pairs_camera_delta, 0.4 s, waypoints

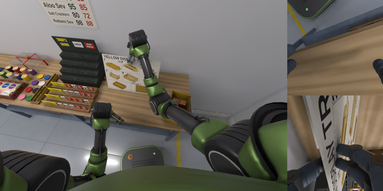R -94 -244 739, -34 41 84, -16 86 -48, 0, tips 0 -9 145, 12 9 146, -12 5 147. L -193 144 710, 24 48 85, -77 -43 46, 111, tips 0 64 146, 12 -64 147, -12 -64 147. Base. Camera 769, 0 -53 -85

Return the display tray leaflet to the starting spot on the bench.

R: position x=-4 y=+11 z=-35 rotation rx=+4.4 ry=+0.5 rz=-0.6 thumb thumb_x=+0 thumb_y=+19 thumb_z=-10 index index_x=+0 index_y=-13 index_z=-6 middle middle_x=+0 middle_y=-17 middle_z=-9 | L: position x=+0 y=+0 z=+0 grip=-1 thumb thumb_x=+0 thumb_y=+0 thumb_z=+0 index index_x=+0 index_y=+0 index_z=+1 middle middle_x=+0 middle_y=+0 middle_z=+0 | base forward=+0 left=+0 turn_left=+0.0
